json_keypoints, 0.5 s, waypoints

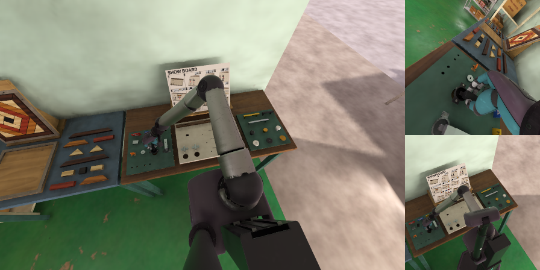R 450 379 929, 1 0 -100, 0 100 0, 14, tips 15 32 124, 23 61 125, 6 61 125, -10 40 59, -21 40 53. Base. Head -12 60. Camera 9 142 1752, 49 -10 -87, -20 -98 0
{"arm": {"points": [449.8, 379.5, 1048.7, 450.5, 362.5, 928.8, 450.4, 396.4, 928.7], "thumb": [15.2, 31.9, 123.8], "index": [23.5, 60.6, 125.4], "middle": [6.4, 60.9, 124.9], "ring": [-9.7, 40.1, 59.1], "little": [-21.2, 39.7, 53.4]}, "base": [0.0, 0.0, 0.000], "head": [-0.201, 1.049]}

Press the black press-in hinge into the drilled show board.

{"arm": {"points": [425.2, 279.1, 1076.6, 424.8, 269.2, 956.6, 424.7, 289.2, 956.6], "thumb": [16.0, 45.8, 119.9], "index": [22.6, 52.5, 122.5], "middle": [5.4, 55.0, 121.9], "ring": [-9.7, 41.8, 55.8], "little": [-21.2, 40.7, 51.9]}, "base": [-0.2, -0.3, 0.000]}
